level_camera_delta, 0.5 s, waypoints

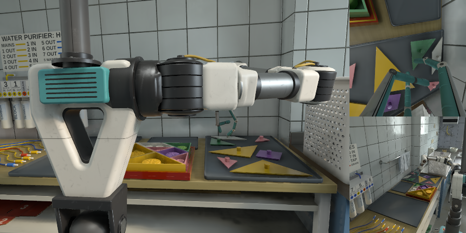R 219 243 1002, 11 93 36, 74 -32 60, 58, tips 0 53 155, 23 13 200, -23 14 199. Base. Camera 324, -1 15 99, 100 4 0

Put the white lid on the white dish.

R560529652510464464500t500500500i499500500m500500500 B500500500
